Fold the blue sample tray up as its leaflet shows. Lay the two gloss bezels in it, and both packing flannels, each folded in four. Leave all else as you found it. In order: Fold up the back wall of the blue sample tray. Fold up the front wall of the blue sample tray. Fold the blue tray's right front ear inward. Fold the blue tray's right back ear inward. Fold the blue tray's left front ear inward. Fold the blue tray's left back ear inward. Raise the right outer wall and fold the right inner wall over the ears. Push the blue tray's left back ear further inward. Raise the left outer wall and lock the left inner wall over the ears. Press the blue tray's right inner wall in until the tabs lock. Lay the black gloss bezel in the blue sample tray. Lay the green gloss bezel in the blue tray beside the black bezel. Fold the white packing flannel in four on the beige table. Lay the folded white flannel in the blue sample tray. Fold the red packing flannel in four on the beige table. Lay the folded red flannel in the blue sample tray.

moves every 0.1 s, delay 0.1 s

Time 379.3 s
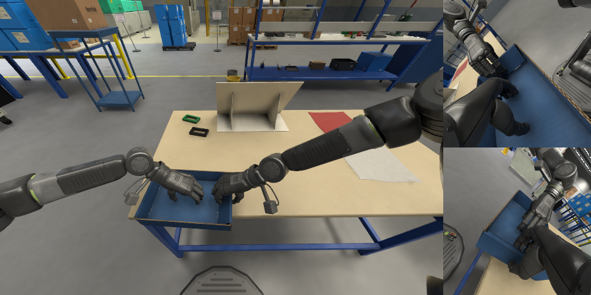C544 R504626310491600501401490506033t515523624i521570625m504571625r488571621l472569609e588527299 L467630312500600501400500507069t514495624i520411625m504410625r488409622l473410609e380572274 E500539

R501505499499499497500t502520495i500489497m500495499r500498500l500499500
R501505500500500496500t502519495i500489497m500495499l500497500
R500504500500500497500t502519495i500490498m500495499r500498500
R500504500500500498500t502519495i500490498m500496499r500498500l500497500
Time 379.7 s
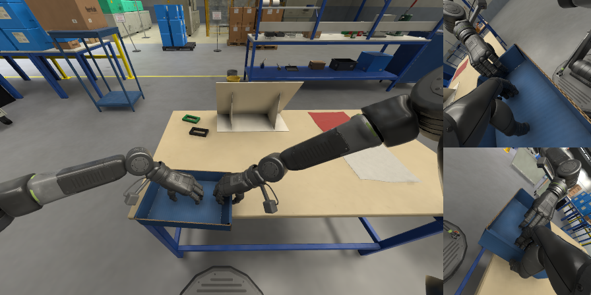C544 R505627309494600500400494505022t515529623i521565624m504567624r488569621l472568609e586526299 L467630312500600501400500507069t514495624i520412625m504411625r488409622l473410609e379572274 E500539

R500504499499500498500t502519494i499490497m500496499r500498500
R501504499499500497500t503520494i499489497r500498500
R502504499499500497500t503521493i499488496r500498500
R503504500500500497500t503522492i500486496m501494498r500498500l500499500
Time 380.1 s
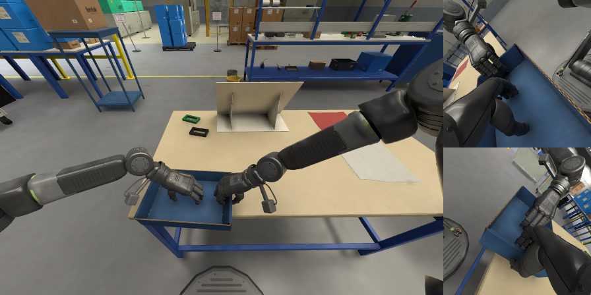C544 R506627310497600500400497506020t514531623i520565625m504566624r488566621l472565609e584524299 L467631312501600501400500507069t514495624i520412625m504411625r488409622l473410609e380572274 E500539

R503505500t503523492i500485496m501493498r500497499l500498500
R503505499t503524491i500484495m501492498
hold
R503505499t503525490i499483495
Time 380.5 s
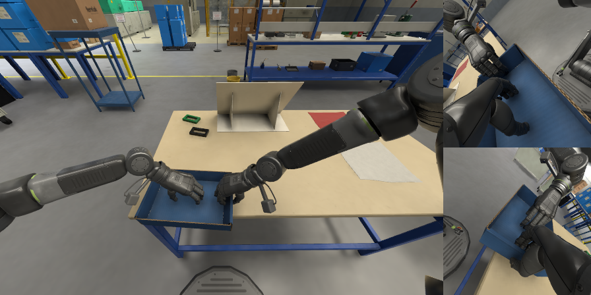C544 R507627310499600500400499506018t515532623i521565625m504566624r488565621l472563609e583523299 L467631312500600501400500507069t514494624i520411625m504410625r488409622l473410609e380572274 E500539

Rt504526489i499483494m500492497r500497499
hold
Rt504528488i499481493m500491496
hold
Rt504529487i499480493m500490497
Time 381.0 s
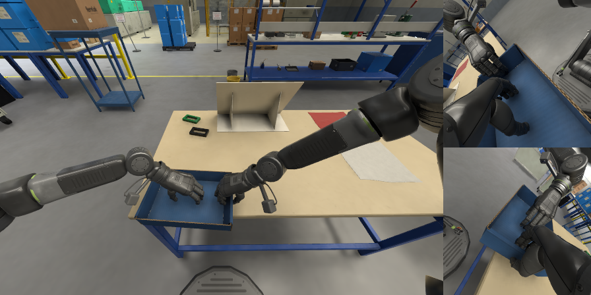C544 R507627310499600501400499506018t515533623i520565625m504566624r488565621l472563609e583523299 L467630312500600501400500507069t514494624i520411625m504410625r488409622l473410609e380572274 E500539

Rt505530486i500480493
hold
R503505500499500499500
hold
hold
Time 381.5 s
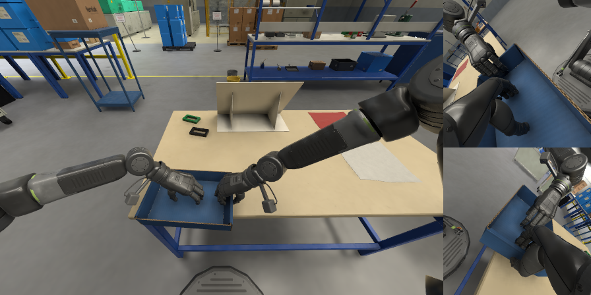C544 R507627310499600500400499505017t515533623i521565625m504566625r488565621l472563609e583523299 L467630312500600501400500507069t514494624i520411625m504410625r488409622l473410609e380572274 E500539

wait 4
Rm500489496r500496499
hold
hold
hold
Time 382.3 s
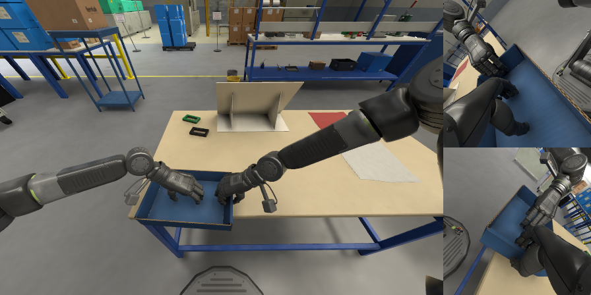C544 R507627310499600500400499505017t515533623i521565625m504566624r488565621l472563609e584523299 L467630312500600501400500507069t514494624i520411625m504410625r488409622l473410609e380572274 E500539

hold
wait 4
R502504499t504532485i499478492m501488495
R502503499t505533484i499477491
R502502499t505534484r501496499
